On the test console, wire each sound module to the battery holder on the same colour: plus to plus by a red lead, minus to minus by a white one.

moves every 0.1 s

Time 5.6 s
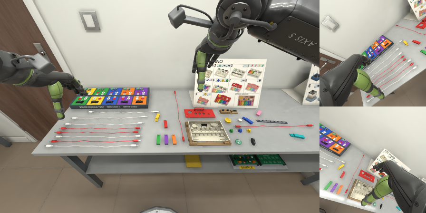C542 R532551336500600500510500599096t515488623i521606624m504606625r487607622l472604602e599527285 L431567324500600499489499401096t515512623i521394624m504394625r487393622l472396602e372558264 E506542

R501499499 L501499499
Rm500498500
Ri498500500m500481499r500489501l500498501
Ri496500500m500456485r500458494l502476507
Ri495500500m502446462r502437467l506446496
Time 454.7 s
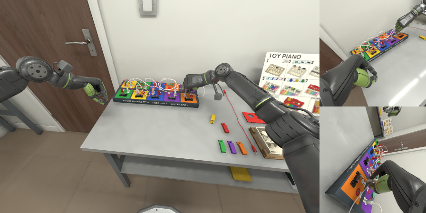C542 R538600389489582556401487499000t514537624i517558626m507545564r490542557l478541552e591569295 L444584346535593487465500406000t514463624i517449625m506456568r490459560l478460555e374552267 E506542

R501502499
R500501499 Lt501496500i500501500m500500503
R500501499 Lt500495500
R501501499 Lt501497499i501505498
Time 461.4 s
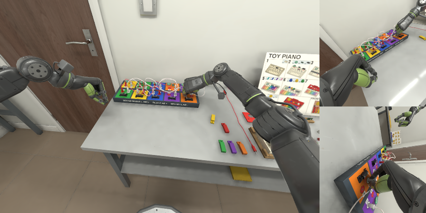C542 R539605390486583554402498479000t513540624i516558626m507545563r489543556l478542551e583567300 L444584346535593487465500406000t514462624i519452625m506456568r490459561l479460555e374552268 E506542

Li500498500
Ri507465481 Li500498500
R504507499t506525488i506471486m500500501r500500501l500499501 Li500498500
R503504499t504508496i502488494m500498504r500500504l501497503 Li500498500
R502501499t503493500i500503499m500498507r501497507l501498507 Li500498500
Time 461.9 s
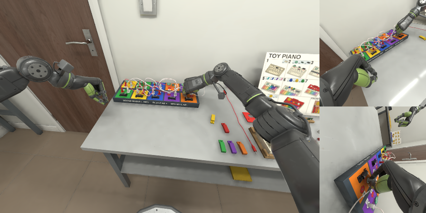C542 R538605390486583554402498479000t513539624i516559626m507544565r490543558l478540552e583567299 L444584346535593487465500406000t514462624i519451625m506456568r490459561l479460555e374552268 E506542

R501497497t502489501i499506500m500500508r500498505l501499507 Li500498500
R503486491t502489501i499506500e513492497 Li500498500
R504473485t500494501m499501503r500500502 Li500498500
R504463481i500501500m499500502l500500501 Li500498500
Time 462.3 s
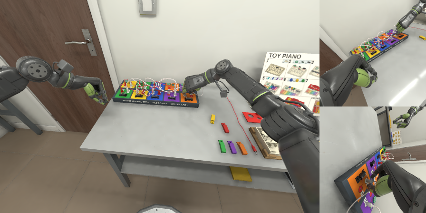C542 R539600386487583554402498479011t515528624i515565625m506544573r490541563l479539559e588564297 L444584346535593487465500406000t514462624i519451625m506456568r490459561l479460555e374552267 E506542

R504460482t500501500r500500502 Li500498500
R503471488t500501500m500500501r500500502 Lt500497499i500498500
R502488494 Li500498500
R501498498 Li500498500
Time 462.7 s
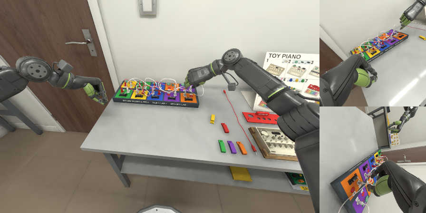C542 R540588381487583554402499479011t515529624i515565626m506544574r490540566l478539559e594560295 L444584346535593487465500406000t514463624i519452625m506456568r490459561l479460555e374552267 E506542

Li500498500
R501499499500501501500 Li500498500
R501497491496509504500 L508498498500499500500i500498500
R502495482491519508500 L516497497500498500500i500498500
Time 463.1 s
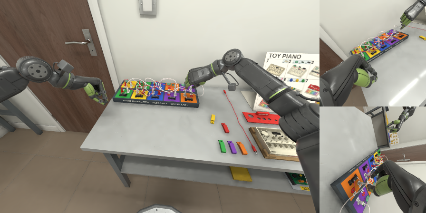C542 R540588380488584552401496484011t515529624i515565626m506544574r490541566l478539559e596561293 L445584346535593487466500406000t514463624i519452625m506456568r490459561l479460555e374552268 E506542

R502494477489524511500e529498482 L521496496500497500500i500498500
R502494476488526511500i500499500 L522496496500496500500i500498500
R502493476488526511500 L521496497500496500500i500498500
R502493477488526512500 L521496497500496500500i500498500
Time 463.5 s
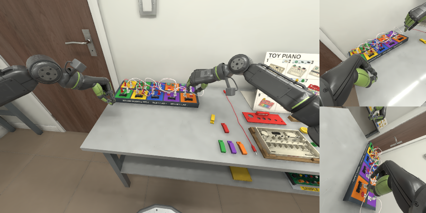C542 R541586370492591541404481522010t515529624i515565626m506544574r490541566l478539559e608559285 L454583345536593489471500404000t514463624i519452625m506456568r490459561l479460555e376551272 E506542

R503494477487526512500 L521497497500496500500i500498500
R503493476487526512500 L521497497500496501500i500498500
R502493476488526512500 L521497497500497501500i500498500
R502494476487526511500e513488485 L521496496500497500500i500498500
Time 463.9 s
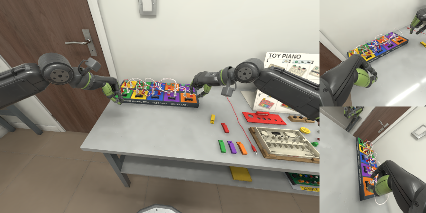C542 R542584360488596527424474560010t515529624i515565626m506544574r490541566l478539559e616556277 L462582344536593491476500403000t514463624i519452625m506456568r490459561l479460555e379549277 E506542

R503494477487526511500e511487486 L521496496500496500500i500498500
R503493477487526512500 L520496497500496500500i500498500
R503494476487526512500 L520497497500496500500i500498500
R503493476488526511500 L521496497500496500500i500498500e511492514
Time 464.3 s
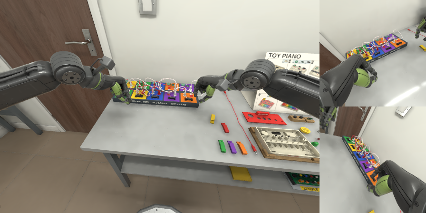C542 R542582349480597514457478587010t515529624i515565626m506544574r490541566l478539559e620552271 L471580343537593493481500402000t514463624i519452625m506456568r490459561l479460555e382547282 E506542

R503494476488526511500 L521497497500496500500i500498500e512491514
R502494476487526512500 L521497497500497500500i500498500e512492514
R502495476487526512500 L520497497500497500500i500498500
R503494476488525511500 L519497497500496500500t501496499i500498500
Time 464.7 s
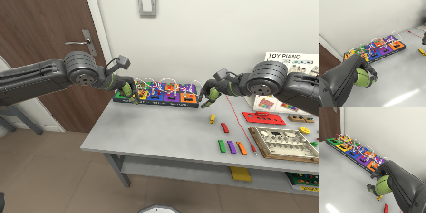C542 R543580339468594507496491600010t515529624i515565626m506544574r490541566l478539559e623550268 L480580342537593495487500401000t514463624i519452625m506456568r490459561l479460555e388544288 E506542

R502496483491517507500 L513498497i500498500
L506498498t500496499
Li500498500
Li500498500
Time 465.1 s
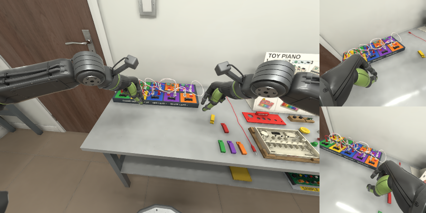C542 R544579335463593504511500599010t515529624i515565626m506544574r490541566l478539559e623549267 L484579342537593496489500401000t514462624i519452625m506456568r490459561l479460555e390543291 E506542

R500499499500500500500
hold
hold
L499499499
hold
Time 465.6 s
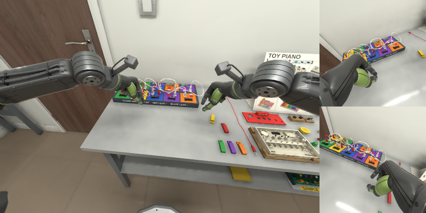C542 R544579335463593504511500599010t515529624i515565626m506544574r490541566l478539559e623549267 L483579342537593496489500401000t514462624i519451625m506456568r490459561l479460555e390544291 E506542

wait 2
B500500498
B500500489
B499499474
B498498459
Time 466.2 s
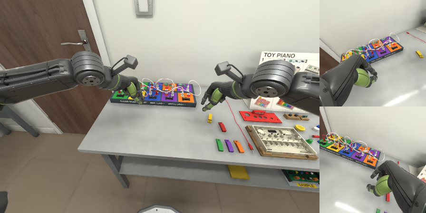C542 R544579335463593504511500599010t515529624i515565626m506544574r490541566l478539559e623549267 L483579341538593496489500401000t514462624i519451625m506456568r490459561l479460555e390544291 E506542

L501498498 B497498447
B497498437
B497498430
B497498427
